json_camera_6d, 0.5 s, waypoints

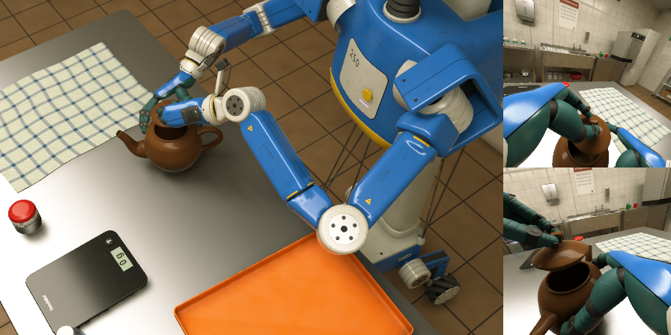R -191 -96 1526, 10 99 5, -99 10 -7, 96, tips 15 -17 120, 21 114 119, 4 115 120. L -188 -135 1423, -40 -17 90, 86 -40 31, 8, tips 16 -29 124, 16 -60 126, 6 -44 66. Camera 2115, 0 -61 -79
{"right": {"position": [-0.191, -0.096, 1.526], "rotation": [0.074, 0.041, -0.996, -0.992, 0.101, -0.070], "gripper": 0.096, "thumb": [0.015, -0.017, 0.120], "index": [0.021, 0.114, 0.119], "middle": [0.004, 0.115, 0.120]}, "left": {"position": [-0.188, -0.135, 1.423], "rotation": [-0.309, -0.898, -0.312, 0.862, -0.403, 0.307], "gripper": 0.008, "thumb": [0.016, -0.029, 0.124], "index": [0.016, -0.060, 0.126], "middle": [0.006, -0.044, 0.066]}}

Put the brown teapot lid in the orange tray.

{"right": {"position": [-0.191, -0.096, 1.526], "rotation": [0.072, 0.041, -0.997, -0.992, 0.105, -0.068], "gripper": 0.096, "thumb": [0.014, -0.007, 0.123], "index": [0.021, 0.107, 0.122], "middle": [0.004, 0.111, 0.121]}, "left": {"position": [-0.119, -0.006, 1.324], "rotation": [-0.476, -0.782, -0.403, 0.619, -0.623, 0.478], "gripper": 0.000, "thumb": [0.016, -0.035, 0.123], "index": [0.017, -0.054, 0.125], "middle": [0.006, -0.044, 0.066]}}
